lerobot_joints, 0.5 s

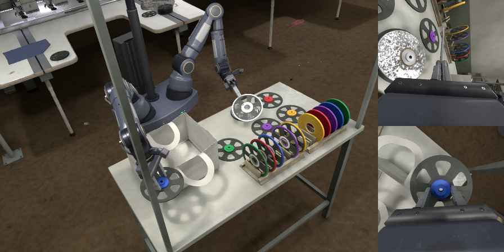R joints 13 48 -12 35 2 83 -55, 642 -419 210, 21 13 -97, 54 -84 0, 51. L joints 80 28 31 139 -72 -43 63, 398 306 92, 87 -31 -37, 23 -42 88, 2. Torso joints 522. Base. Camera 1311 -748 1051, -62 46 -63, 66 74 -11
{"right_j1.pos": 13.2, "right_j2.pos": 47.7, "right_j3.pos": -12.3, "right_j4.pos": 34.6, "right_j5.pos": 2.1, "right_j6.pos": 82.7, "right_j7.pos": -55.2, "right_grip.pos": 46, "left_j1.pos": 80.0, "left_j2.pos": 27.5, "left_j3.pos": 31.4, "left_j4.pos": 138.8, "left_j5.pos": -72.1, "left_j6.pos": -43.5, "left_j7.pos": 62.9, "left_grip.pos": 2, "t1.pos": 521.6, "forward.pos": 0.0, "left.pos": 0.0, "turn_left.pos": 0.0}

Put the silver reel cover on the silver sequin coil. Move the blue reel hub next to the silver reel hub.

{"right_j1.pos": -1.5, "right_j2.pos": 32.6, "right_j3.pos": -14.1, "right_j4.pos": 66.5, "right_j5.pos": -1.4, "right_j6.pos": 68.8, "right_j7.pos": -50.6, "right_grip.pos": 45, "left_j1.pos": 90.8, "left_j2.pos": 31.1, "left_j3.pos": 25.7, "left_j4.pos": 133.5, "left_j5.pos": -94.9, "left_j6.pos": -50.5, "left_j7.pos": 88.9, "left_grip.pos": 0, "t1.pos": 521.3, "forward.pos": 0.0, "left.pos": 0.1, "turn_left.pos": 0.0}
